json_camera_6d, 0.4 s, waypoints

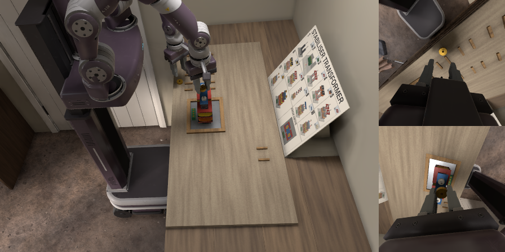R 47 -139 1138, 8 61 79, -92 34 -17, 27. L -42 -239 1350, 9 62 78, 75 -55 35, 40. Base. Camera 1007, -9 -62 -78
{"right": {"position": [0.047, -0.139, 1.138], "rotation": [0.376, 0.711, -0.594, -0.923, 0.343, -0.174], "gripper": 0.027}, "left": {"position": [-0.042, -0.239, 1.350], "rotation": [-0.653, -0.556, 0.514, 0.752, -0.555, 0.355], "gripper": 0.040}, "base": [0.000, 0.000, 0.000]}

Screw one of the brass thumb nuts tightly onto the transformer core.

{"right": {"position": [0.047, -0.139, 1.138], "rotation": [0.376, 0.711, -0.594, -0.923, 0.343, -0.175], "gripper": 0.000}, "left": {"position": [-0.047, -0.230, 1.379], "rotation": [-0.698, -0.522, 0.491, 0.711, -0.587, 0.386], "gripper": 0.040}, "base": [0.000, 0.000, 0.000]}
